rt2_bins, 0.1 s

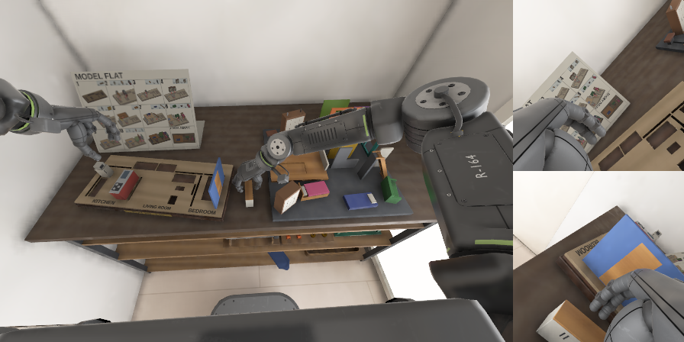R 465 3 63, -1 0 -100, 0 100 0, 37, tips 13 14 104, 20 64 106, 5 64 105, -8 34 56, -17 32 50. L 442 310 293, -1 0 -100, -99 17 0, 48, tips 12 -9 104, 20 -69 106, 5 -70 105, -8 -34 56, -18 -32 50. Base. Camera 128 -3 584, 61 -4 -79, -6 -100 0

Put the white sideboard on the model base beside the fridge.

0 128 128 127 128 128 128 137 128 128 128 128 128 128 128 128 128 128 128 128 128 128 128 128 128 128 128 128 128 103 128 128 128 128 128 128 128 128 128 128 128 128 128 128 128 128 128 128
